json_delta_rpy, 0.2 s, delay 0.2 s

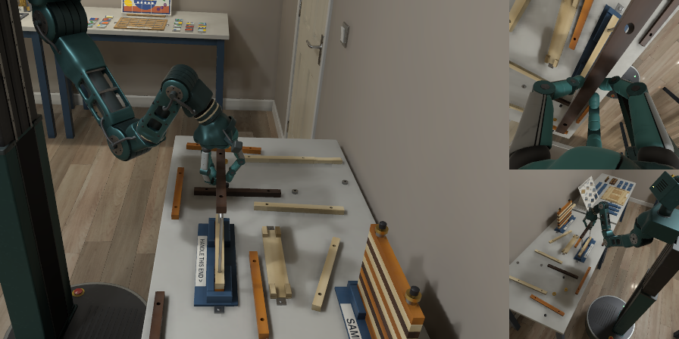R 504 -227 271, 5 2 -100, -99 -11 -5, 22, tips 0 -25 152, 14 8 150, -14 8 150. Base. Camera 606 -1209 864, -1 87 -50, 100 5 6

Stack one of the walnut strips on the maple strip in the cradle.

{"arm": {"position": {"x": 0.3, "y": -0.4, "z": -4.5}, "rotation": {"roll": -0.1, "pitch": 0.1, "yaw": 0.2}, "grip": 0.05}}
